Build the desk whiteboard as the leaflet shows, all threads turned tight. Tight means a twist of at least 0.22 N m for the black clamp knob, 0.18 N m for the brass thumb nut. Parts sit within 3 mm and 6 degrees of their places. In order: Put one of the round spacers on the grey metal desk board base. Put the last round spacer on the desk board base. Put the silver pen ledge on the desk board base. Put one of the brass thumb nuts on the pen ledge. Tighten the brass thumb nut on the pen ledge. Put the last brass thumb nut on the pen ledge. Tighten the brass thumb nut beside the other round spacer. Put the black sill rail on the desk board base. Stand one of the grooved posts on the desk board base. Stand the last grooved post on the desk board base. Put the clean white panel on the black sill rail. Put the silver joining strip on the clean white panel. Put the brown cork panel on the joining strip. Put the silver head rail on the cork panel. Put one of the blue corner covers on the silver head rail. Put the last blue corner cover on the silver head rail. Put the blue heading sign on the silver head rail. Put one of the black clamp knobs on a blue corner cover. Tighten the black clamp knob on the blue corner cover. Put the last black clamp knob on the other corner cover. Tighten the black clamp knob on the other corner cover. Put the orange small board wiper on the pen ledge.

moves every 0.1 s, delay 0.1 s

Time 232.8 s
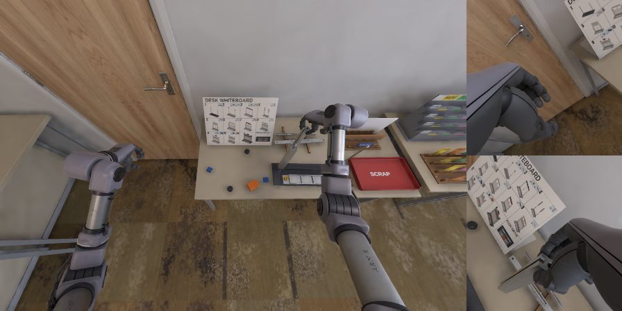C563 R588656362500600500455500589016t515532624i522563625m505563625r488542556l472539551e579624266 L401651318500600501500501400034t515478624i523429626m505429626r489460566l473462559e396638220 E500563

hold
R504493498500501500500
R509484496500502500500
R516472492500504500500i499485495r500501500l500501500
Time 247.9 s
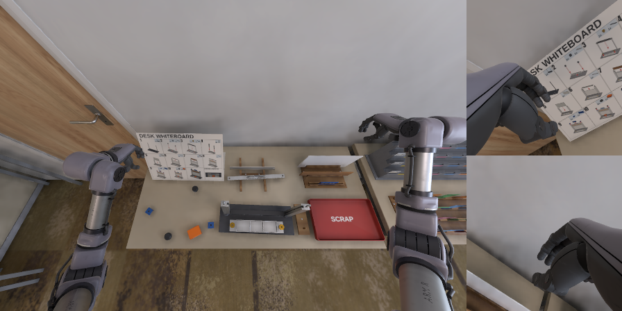C563 R636633341500600509494491599022t515529624i522565625m505565625r489540566l473537560e617618241 L401651318500600501500501400034t515478624i523429626m505429626r489460566l473462559e396638220 E500563

hold
hold
hold
hold
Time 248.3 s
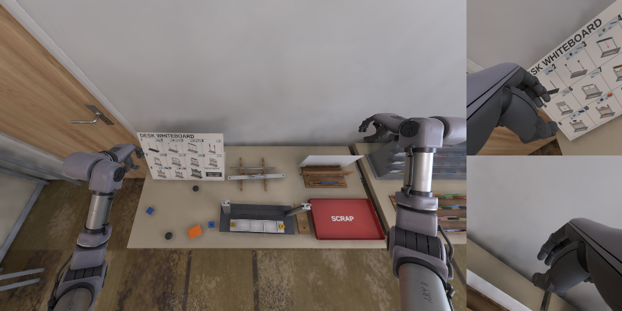C563 R635633341500600509494491599022t515529624i522565625m505565625r489540566l473537560e617618241 L401651318500600501500501400034t515478624i523429626m505429626r489460566l473462559e396638220 E500563

R499507500
R499517500
R498532499
R498542499
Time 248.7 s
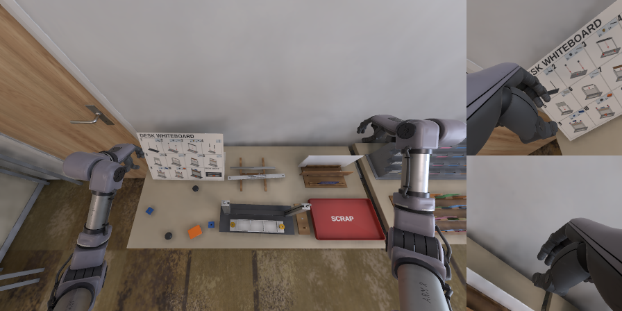C563 R635638341500600509494491599022t515529624i522565625m505565625r489540566l473537560e616621239 L401651318500600501500501400034t515478624i523429626m505429626r489460566l473462559e396638220 E500563

R498548499
R498551500
R498549500
R499546500
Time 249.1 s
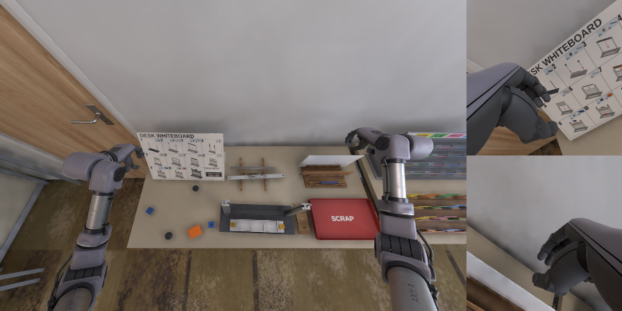C563 R634657341500600508494492599022t515529624i522565625m505565625r489540566l473537560e612626237 L401651318500600501500501400034t515478624i523429626m505429626r489460566l473462559e396638220 E500563

R500535500
R500522500
R500510500
R500503500
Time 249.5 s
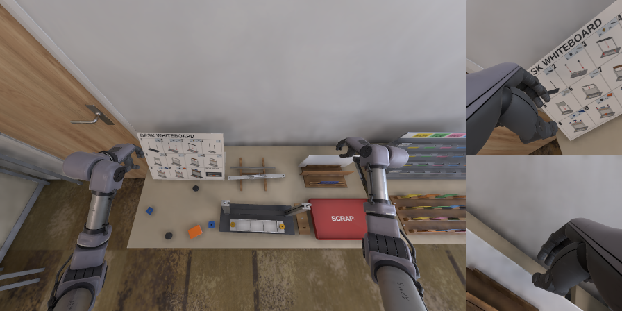C563 R634673341500600508494492599022t515529624i522565625m505565625r489540566l473537560e607630237 L401651318500600501500501400034t515478624i523429626m505429626r489460566l473462559e396638220 E500563

hold
hold
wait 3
R499499500
hold
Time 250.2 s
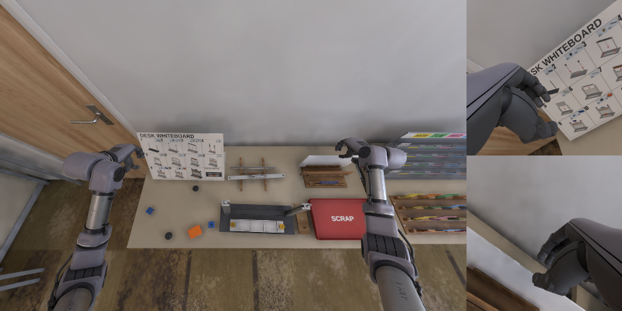C563 R634673341500600509494492599022t515529624i522565625m505565625r489540566l473537560e607630237 L401651318500600501500501400034t515478624i523429626m505429626r489460566l473462559e396638220 E500563

hold
hold
R500507500
R500515499
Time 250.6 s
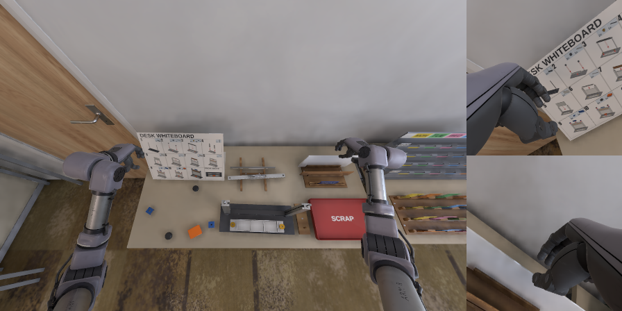C563 R634674341500600508494492599022t515529624i522565625m505565625r489540566l473537560e607631237 L401651318500600501500501400034t515478624i523429626m505429626r489460566l473462559e396638220 E500563

R500520499
R501521500
R501517500
R500512500
